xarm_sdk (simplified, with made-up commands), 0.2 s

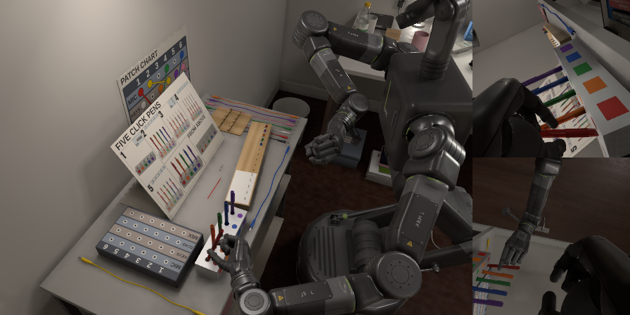R 342 188 1005, 86 35 -37, -28 93 23, 4, tips 17 33 106, 18 61 108, 6 43 74, -10 40 66, -21 39 60. L 560 435 882, 87 -42 -28, 43 90 -3, 6, tips 15 -32 125, 16 -62 126, 6 -43 74, -10 -40 66, -21 -39 60. Base. Camera 441 916 1695, 10 -71 -70, -99 -14 0
right.set_servo_cartesian([341.7, 188.4, 1004.6, 148.3, 64.2, 167.6])
right.set_gripper_position(35)
right.move_thumb(17.5, 33.2, 106.5)
right.move_index(18.2, 61.3, 107.8)
right.move_middle(6.3, 43.2, 74.1)
right.move_ring(-9.8, 40.1, 66.5)
right.move_little(-21.3, 39.2, 59.7)
left.set_servo_cartesian([560.5, 435.5, 882.0, -173.5, 73.9, 160.9])
left.set_gripper_position(53)
left.move_thumb(14.8, -31.6, 124.8)
left.move_index(15.6, -61.8, 125.8)
left.move_middle(6.0, -43.4, 73.9)
left.move_ring(-9.6, -40.0, 65.6)
left.move_little(-21.3, -39.0, 59.6)
base.move(0.0, 0.0, 0.0)

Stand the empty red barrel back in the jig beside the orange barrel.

right.set_servo_cartesian([341.7, 188.5, 1004.7, 148.3, 64.3, 167.5])
right.move_thumb(17.5, 33.3, 106.5)
right.move_index(18.2, 61.5, 107.8)
right.move_middle(6.1, 43.9, 74.4)
right.move_ring(-9.7, 39.5, 66.1)
right.move_little(-21.0, 39.2, 60.0)
left.set_servo_cartesian([559.3, 436.5, 881.8, -175.4, 72.2, 159.0])
left.set_gripper_position(56)
left.move_thumb(14.8, -31.1, 124.8)
left.move_index(15.5, -61.8, 125.8)
left.move_middle(5.7, -43.5, 73.9)
left.move_ring(-9.7, -40.0, 65.5)
left.move_little(-20.7, -39.1, 58.9)
